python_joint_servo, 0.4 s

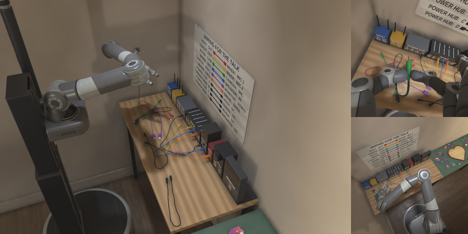R joints 23 74 90 126 99 -111 35, 557 277 337, 67 -1 -75, 21 -96 20, 4, tips 0 -15 159, 30 98 175, 0 12 160, -30 109 170. Torso joints 929. Base. Camera 155 -1349 1382, 26 72 -64, 94 -35 -1
arm.servo_j([0.397, 1.288, 1.562, 2.205, 1.722, -1.944, 0.614])
arm.gripper.move(0.004)
arm.move_thumb(0.000, -0.015, 0.159)
arm.move_index(0.030, 0.098, 0.175)
arm.move_middle(0.000, 0.012, 0.160)
arm.move_ring(-0.030, 0.109, 0.170)
torso.move(0.929)
base.move(0.000, 0.000, 0.000)

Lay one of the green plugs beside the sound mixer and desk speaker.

arm.servo_j([0.284, 1.081, 1.583, 2.038, 1.914, -2.045, 0.756])
arm.gripper.move(0.000)
arm.move_thumb(0.000, 0.003, 0.147)
arm.move_index(0.030, 0.095, 0.176)
arm.move_middle(0.000, -0.014, 0.142)
arm.move_ring(-0.030, 0.109, 0.169)
